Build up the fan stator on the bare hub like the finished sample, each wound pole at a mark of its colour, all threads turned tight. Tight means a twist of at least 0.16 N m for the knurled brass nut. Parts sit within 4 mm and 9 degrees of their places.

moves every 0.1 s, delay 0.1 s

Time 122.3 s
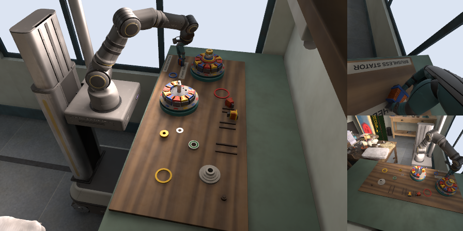C544 R512675539510597476464526590017t512518604i512558605m505537558e457602485

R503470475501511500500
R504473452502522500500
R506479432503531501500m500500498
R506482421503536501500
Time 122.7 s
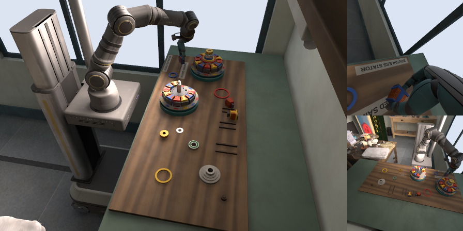C544 R513667530507597476477525594017t513518604i512558605m505537555e453599482

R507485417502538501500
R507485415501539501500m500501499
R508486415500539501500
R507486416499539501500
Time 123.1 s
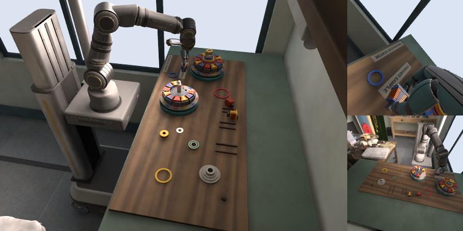C544 R514662504496597478516522596017t513518604i512558605m505537554e441594477

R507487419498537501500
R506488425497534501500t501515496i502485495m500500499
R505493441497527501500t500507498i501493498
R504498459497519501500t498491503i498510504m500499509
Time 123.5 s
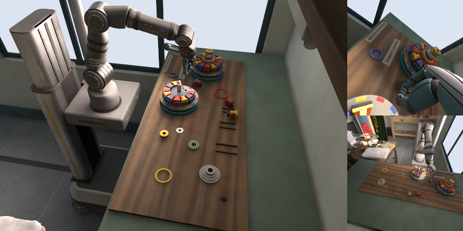C544 R516658479487597480552524582000t514533601i515543601m505537553e435593475

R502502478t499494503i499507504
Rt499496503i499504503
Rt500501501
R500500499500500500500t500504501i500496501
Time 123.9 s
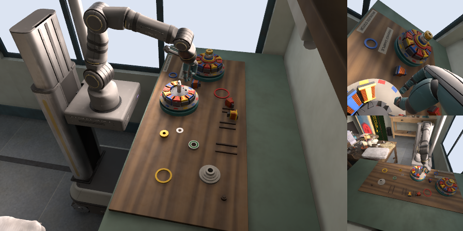C544 R517658472483597480562526574003t513527604i513550605m505536562e435593473

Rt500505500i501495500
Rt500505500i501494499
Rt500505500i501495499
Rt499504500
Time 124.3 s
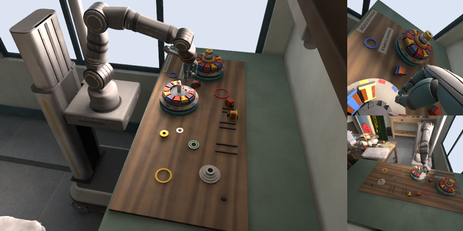C544 R517658472483597480562526574000t513533604i514544605m505536562e435593474

Rt500502499
Rt500509497i501491497m500500499
Rt501508497i501492497m500500497
R501500500501499501500t500504499i500496499
R505501505504496505500t501497500i500503500m500500499
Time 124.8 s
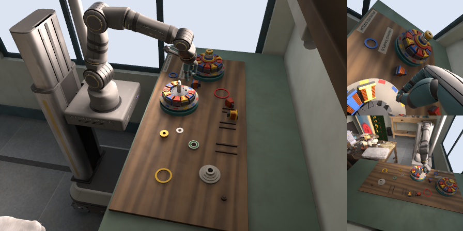C544 R517658472483597480562526574000t512535604i514543605m505537560e435593474

R509504511509492510500t500488501i499513501m500500502
R516509521516487517500t500482500i499519500m500500503
R521515527522483521500i499517499
R524518531526481523500
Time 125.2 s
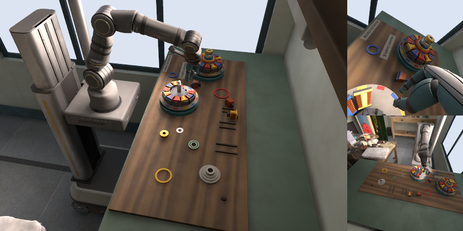C544 R519660476474596488552524582011t512522605i513556606m505536562e442595471

R524519530526481522500
R520518526524484518500
R516517521520487514500
R511515515515491510500
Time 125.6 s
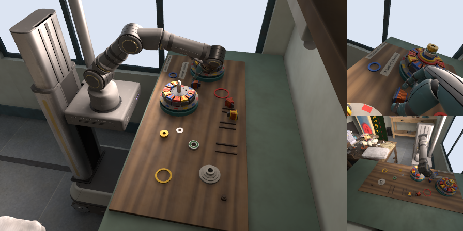C544 R526665486453588506530510595021t512516604i513563605m505537562e464609465

R507513510511494507500
hold
R501504502
hold
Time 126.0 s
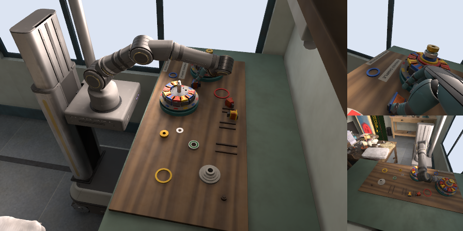C544 R528669490445583513523500597021t512516604i513563605m505537562e473619463

hold
R500501499
R500508499
R500515499
R500521500
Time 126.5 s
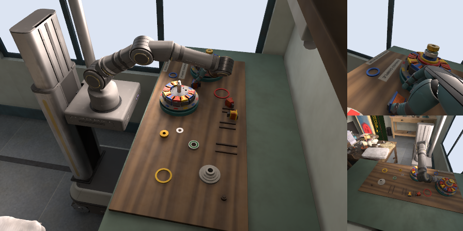C544 R528670490445583513523500597021t512516604i513563605m505537562e473620463

R500521500t500503500i500498500
R500515500t500505500i500495500
Rt500505500
Rt500505500i500495500
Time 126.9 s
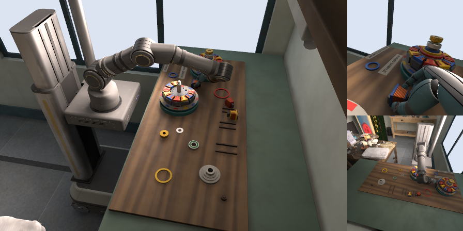C544 R528677490445583513523500597016t512519604i513560605m505537562e474621462

Rt500504500i500495500
Rt500504500i500495500
Rt501500500i500499500
Rt501507498i501493498m500500499
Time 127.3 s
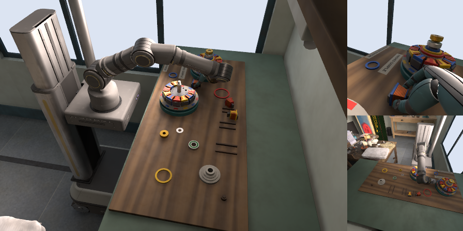C544 R528677490445583513523500597011t513522605i513556606m505537562e475621462

R500500499t501515495i502486495m500500497
Rt502520493i503481493
Rm500500497
Rt502519494m500500497
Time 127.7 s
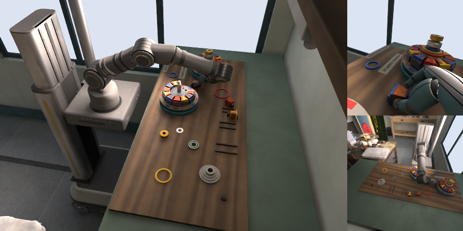C544 R528677490445583513523500597009t513524604i513555605m506537560e475621462

R499498500499500499500i503481493
R498490501495502498500m500500497
R497481502489505495500
R494481505477511489500
R490487507465517483500m500500498
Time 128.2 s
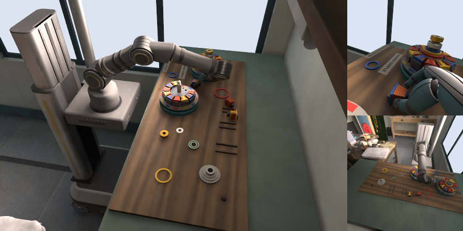C544 R528675490447584510525504597009t513524604i513555605m506537556e473619463

R487494508456522476500
R486497509454525472500
R486498508455526468500m500501498
R486499508457525465500
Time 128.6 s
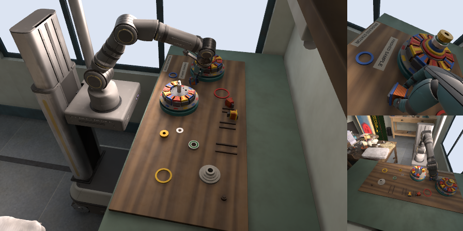C544 R525673491465592482548534581009t513524604i513555605m506537554e456601473

R486500508460524462500
R487501509462522459500
R487501510465520456500
R489502511467517455500
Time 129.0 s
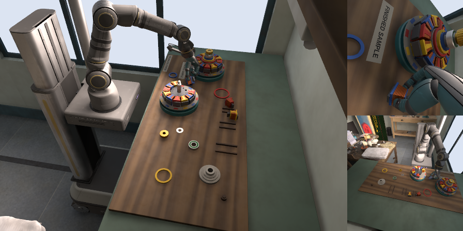C544 R521673492489584446581539545009t513524604i513555605m506538552e437593481

R492503510473513458500
R495505508480509465500
R498504506488505477500
hold
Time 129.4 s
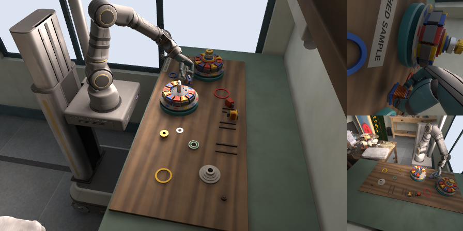C544 R518673494511562422597509521009t513524604i513555605m506538552e437594486

hold
R500500499499500499500
hold
hold
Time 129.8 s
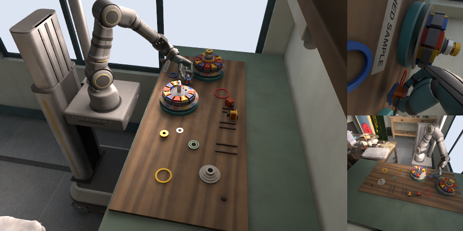C544 R518674495516556419598500519009t513524604i513554605m506538552e439595488

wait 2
R500501499499501498500
R500502499
R500504499498501498500
R501505499
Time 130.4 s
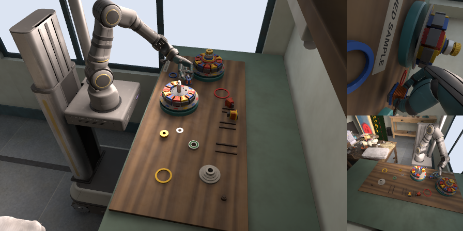C544 R518674495516555418598499519009t513524604i513554605m506538552e439595489

R501506499
R501506499
R500506499
R500505499
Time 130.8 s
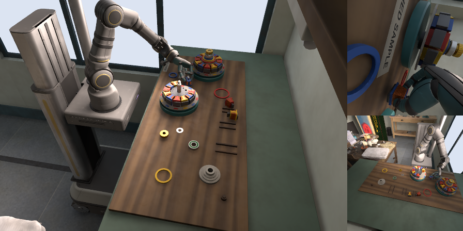C544 R518676495516554418598498518009t513524604i513554605m506538552e441595490

hold
R500501499
hold
hold
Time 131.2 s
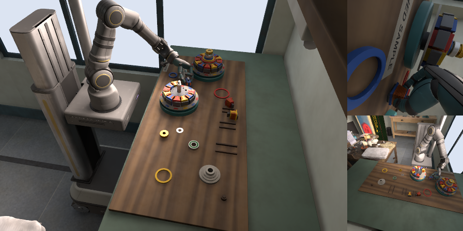C544 R518678495516554418598498518009t513524604i513554605m506538552e442596490

R500500499t501511497i501489497
Rt500501500i500499500
Rt500499500i500501500
Rt500499500i500501500
Rt500498500i500501500
